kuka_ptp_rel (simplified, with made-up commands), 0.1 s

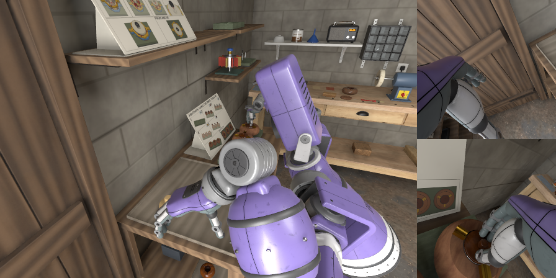R joints 124 111 -88 86 60 -67 50, 299 -739 948, 2 -3 -100, 35 -94 3, 22, tips 15 28 125, 23 65 126, 6 65 126, -10 40 65. L joints 143 79 -51 114 97 -112 35, 370 350 1202, 0 0 -100, -100 0 0, 96, tips 15 12 123, 21 -106 124, 4 -106 125, -13 -107 122. Torso joints 359. Base. Camera 258 654 1592, 20 -85 -49, -98 -22 -2

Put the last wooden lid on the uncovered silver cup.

R: PTP_REL {A1 -0.02, A2 -0.14, A3 1.86, A4 -0.09, A5 0.22, A6 -1.61, A7 -0.94}
